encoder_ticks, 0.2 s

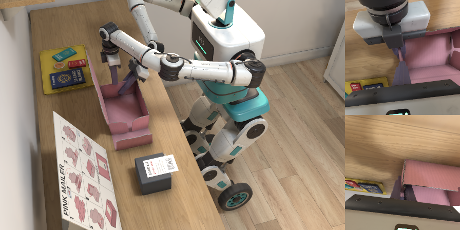R joints 111 26 -120 127 -127 76 -65, 481 -105 33, 64 -5 -76, 9 100 0, 10. L joints 98 -14 -87 47 -85 96 -123, 503 -104 94, 1 -1 -100, 8 100 -1, 0. Torso joints 268. Base. Camera 748 1175 1199, -26 -65 -72, -93 37 1
3306,2344,688,3489,603,2907,1307,10,3164,1892,1064,2584,1076,3141,645,0,268,0,0,2048

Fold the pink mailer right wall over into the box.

3308,2346,689,3485,607,2902,1300,10,3137,1888,1046,2583,1068,3123,643,0,266,0,0,2048
